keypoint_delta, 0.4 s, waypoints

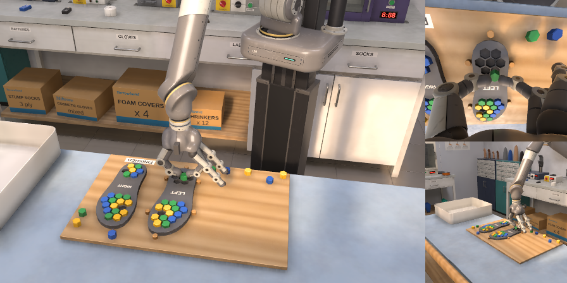R -75 804 1007, 5 100 0, 99 -5 -16, 12, tips 0 -21 158, 30 116 164, 0 14 160, -30 116 164. Base. Camera 862, 1 56 83, 100 -1 0

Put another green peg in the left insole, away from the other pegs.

R500504499513500497488502501t500501499i500500500m500497499r500500500 B500500500
